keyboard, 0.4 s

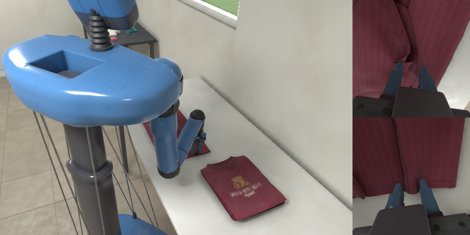R 121 1020 1176, 0 100 0, 91 0 41, 32. L -171 1009 1585, 1 100 0, -91 1 -41, 32. Base. Camera 1050, 1 56 83, 100 -2 0

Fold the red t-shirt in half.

R> a14 r1 s7 L> a14 s17
